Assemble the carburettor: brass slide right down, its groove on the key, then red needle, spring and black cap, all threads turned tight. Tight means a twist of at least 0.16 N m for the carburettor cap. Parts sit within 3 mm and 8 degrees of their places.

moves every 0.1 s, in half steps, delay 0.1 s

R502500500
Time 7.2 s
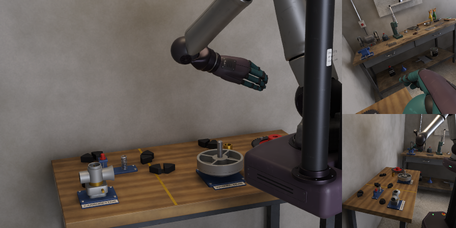C517 R553605659533560573592497461096t515488623i521606624m504606625r487607622l472604602e563518595

Rm500498500
Ri498500500m500481499r500489501l500498501
R504498498i496500500m500456485r500458494l502476507
Ri495500500m502444462r502436467l506446496
Rm502458456r503448447l507439468
Ri498500500m502482468r502476456l504462454
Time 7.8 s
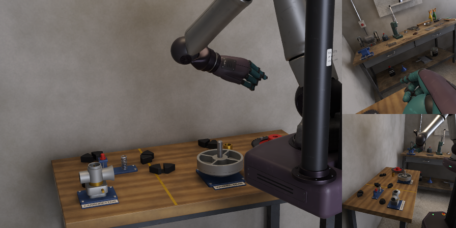C517 R553605659533560573592497461076t515488623i517605624m505553600r488551604l476564606e563518595

Rl502488463
Rm500499494l500500483
Rt500501500i500499500m500500496r500501495l501500494
R500504506502506506500t500511501i500489501
R499512514505516512500t500514501i500488501m500500498
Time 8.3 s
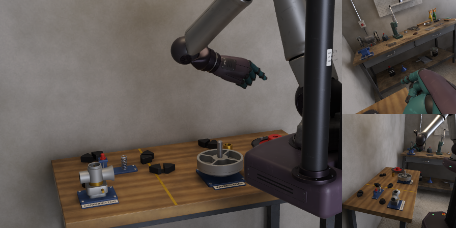C517 R553605659533560573592497461070t515489623i516604624m506544576r490540568l479539560e563518595

R497520524507526520500t500515501i500485501
R498526530507534524500t500513500i500486500
R496528534509536526500t500503500i500497500
R496530534509538528500t500513500i500488500m500500498r500500498l500500499
R496530534509538528500t500505500i500497500m501500500r500500499l500501500
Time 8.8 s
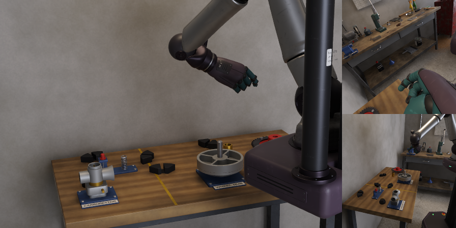C517 R552610664539561569581513443043t515507624i516586625m506544574r490540566l479539559e561521601

R496530534509538528500t500514499i500485499m500500499r500500499l500500499
R496528534509538528500t500499500i499500500m500500501r500500501l500500501
R496528534509538528500t500498500i500503500
R498528534509538528500
R498528534509538530500i500503500
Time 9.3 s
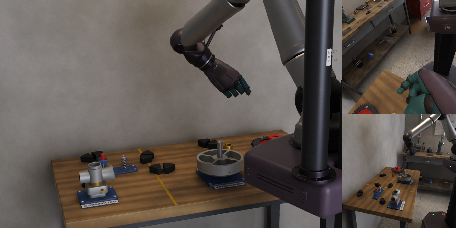C517 R551617672545565561557531424033t515514624i515580625m506544574r490540566l478539560e560526609

R496530534509538530500
R496530534509538528500
R496530534509538528500
R496528534511538527500
R498528534511538527500
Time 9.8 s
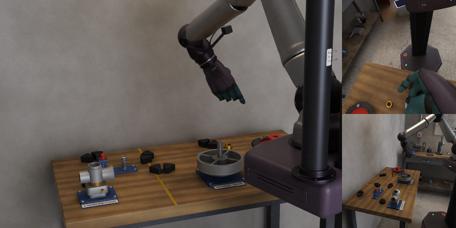C517 R550623679548570553526546415035t515513624i515581625m506544574r490540566l478539560e562531616

R498528534509538528500
R498528534509538528500
R498528534509538528500
R496528534509538530500
R498528532509538530500
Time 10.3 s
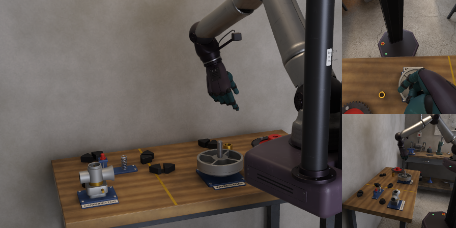C517 R549630686547576544491554417035t515513624i515581625m506544574r490540566l478539560e565535622

R498528532511538527500
R498530532511538527500
R498530534511538527500
R498530532509538528500
R498530532509538528500
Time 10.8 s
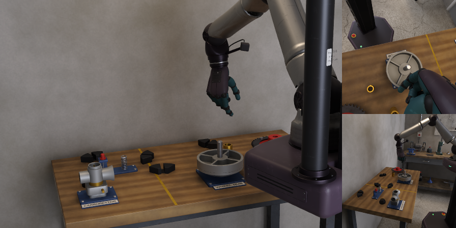C517 R548637694543582538457555429035t515513624i515581625m506544574r490540566l478539560e571538627

R498528532509538530500
R498530532509538530500
R500530530509538528500
R498530530511538527500
R498532530511538527500
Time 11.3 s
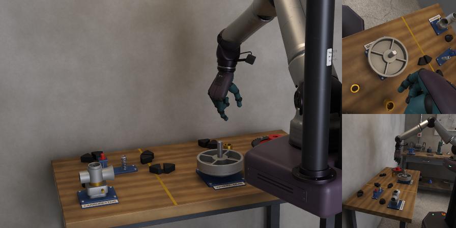C517 R547644701535588532428548449035t515513624i515581625m506544574r490540566l478539560e577541631

R497532528511538527500
R499532528509538528500
R499532528509538528500
R499534526509538528500
R497536524511538527500
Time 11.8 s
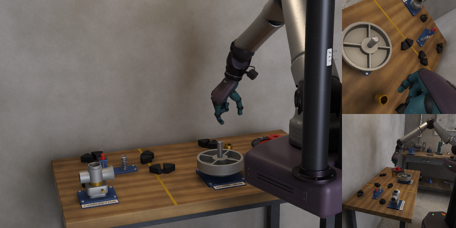C517 R546651707526592530409534476035t515513624i515581625m506544574r490540566l478539560e583544634

R499536522511538527500
R501538518511538527500
R501540512511538529500
R502542506511538529500
R504542502509538528500
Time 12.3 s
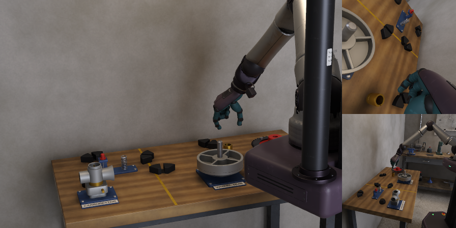C517 R545660712516594531401515505035t515513624i515581625m506544574r490540566l478539560e592548637

R502540500509532524500
R502540498507524518500
R500530498505516512500
hold
hold
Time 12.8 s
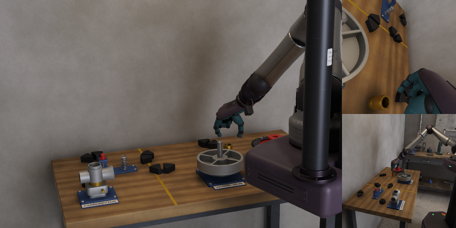C517 R546668712509594533403500525035t515513624i515581625m506544574r490540566l478539560e605556639

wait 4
R502498496
hold
R500498496
R500498496
hold
hold
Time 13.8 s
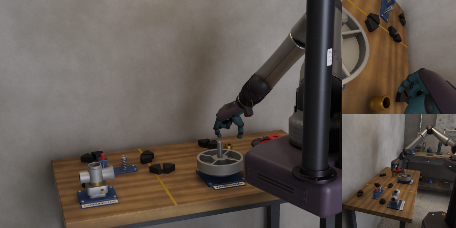C517 R546668712509594534403500526035t515513624i515581625m506544574r490540566l478539560e606557639

R500500498
R498510502
R494522504t500501500
R494536506t500508500i500493500m500500499r500500499l500500499
R494542506t500503500i500497500m500500501r500499500l501500500
R496540502t500510499i501490499m500500499r500500499l501500499
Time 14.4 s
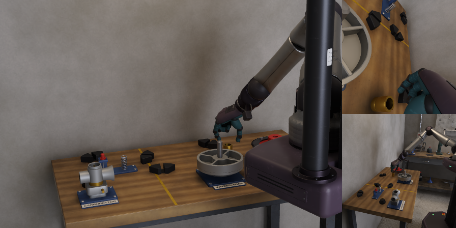C517 R545673713509594534403500526030t515516624i515578625m506544574r490540566l478539559e606560641

R498530500t500499500i500501500m500500501r500500501l501500500
R500518498
hold
hold
Rt500499500
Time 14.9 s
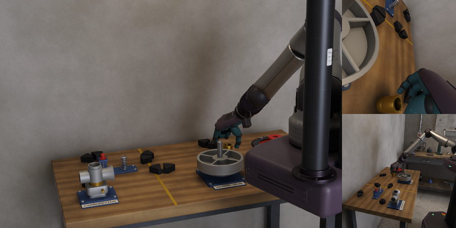C517 R544678713509594534403500526029t515517624i515578625m506544575r490540567l479539559e606565643

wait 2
Rt500502500i500498500r500500499
R500500500t500507499i500493499m500500498r500500498l500500499
Rt500502500i500498500m500500499r500500499l500500501
Rt500507499i500493499m500500498r500500499l500500499
R500498498t500501500i500498500m500500501r500500501l500500501
Rt501507499i501493499m500500499r500500499l500500499
Rt500502501i500497501m500500501r500500501l500500501
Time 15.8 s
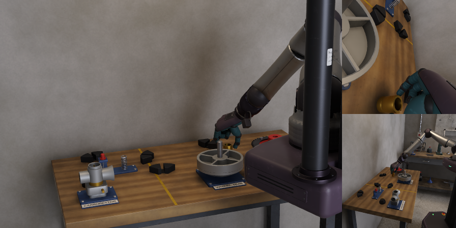C517 R544678713509594534403500526020t515523624i515571625m506543573r490540565l479539559e606566643

Rt500502501m500500501
Rt500499500i499500500
Rt500505498i500495498m500500499r500501499l500500499
Rt500511497i501490497m500500497r500500497l501500497
Rt501512497i502489497
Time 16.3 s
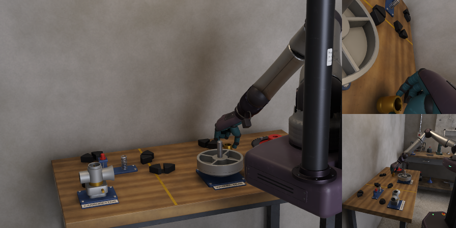C517 R544678713509594534403500526017t515524624i515569625m506543574r490540566l478539560e606566643

R498486496500498500500t501512497i502488497m500500497r500500497l501501497
R494468492500496500500m500500497r500500497l501500497
R475450479500490500500t501512498m500500497r500500497
R448444459500482500500m500500497r500500497l500500498
R419444440500474500500m500500497r500500497l500500498
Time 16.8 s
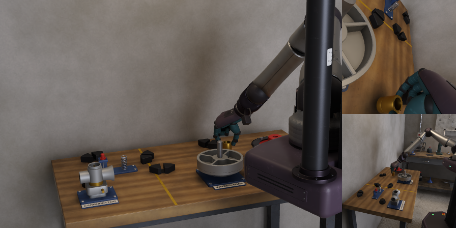C517 R543674713508594534403500524014t516526623i516568625m506543569r490540561l479539555e605563642

R402452427500470500500
R396458423500470500500m500500497r500501498l500501498
R392464421500468500500
R392466419500468500500e439472491
R392468419500468500500m500501498r499501499l500501499e435474489
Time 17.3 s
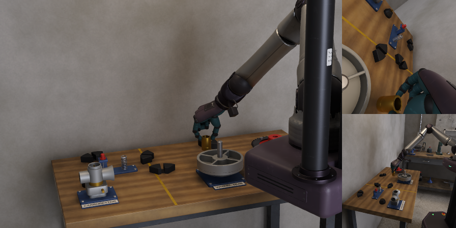C517 R523665699501594535400500503014t516526624i516568625m506543564r490541558l479540552e597554640

R392468419500468500500
R394468421500468500500
R394468419500468500500m500501500r500501499
R394468419500470500500
R392468419500468502500
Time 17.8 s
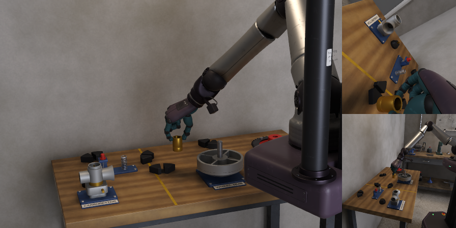C517 R499658682493594534402500479015t516526624i516568625m506545563r490542557l478541551e583549637

R392468421500468502500
R394468421500468502500
R394468421500470500500e421496478
R394468421500470500500e419498476
R392468421500468500500e419504476
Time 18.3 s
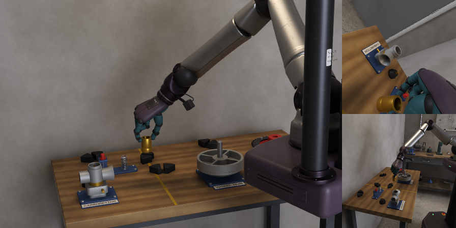C517 R475652666485594532410500457015t516526624i516568625m506545563r490542556l478541551e569547634

R394470421500468500500e423510476
R394472421500468500500e423516476
R396474423500470502500e423522476
R400476425500470502500
R419488440500474502500
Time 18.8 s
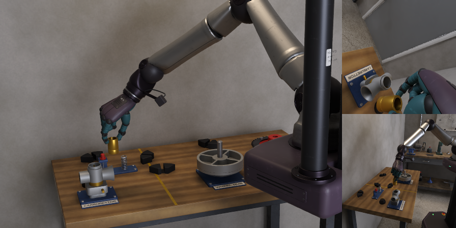C517 R451646649478594527422500437015t516526624i516568625m506545563r490542556l478541551e552549629

R450508460500482500500
R477518481500490500500
hold
hold
hold
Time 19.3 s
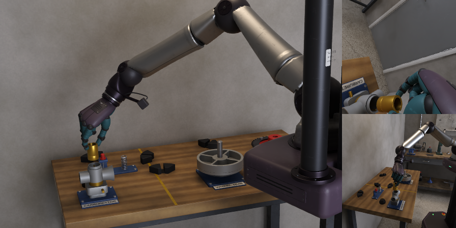C517 R439648641475594524431500428015t516526624i516568625m506545563r490542556l478541551e543555627

R504498500
hold
hold
hold
R504496500
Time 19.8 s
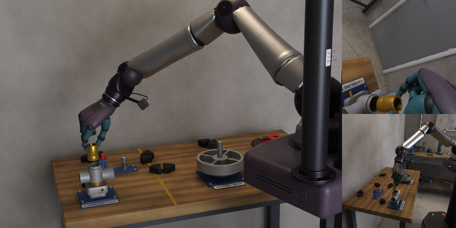C517 R439648641475594524431500428015t516526624i516568625m506545563r490542556l478541551e543555627

R506496502
Rt502512497r500501499
hold
hold
hold
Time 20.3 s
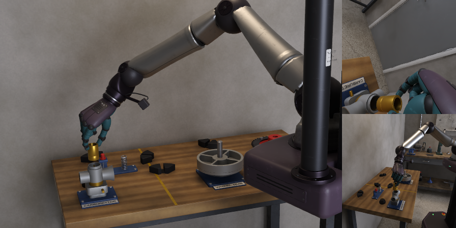C517 R440648641475594524431500428015t517526624i516568625m506545563r490543556l478541551e543555627

R504508496502498498500
R506518494
R506530496502498498500
R504534498
R504536500
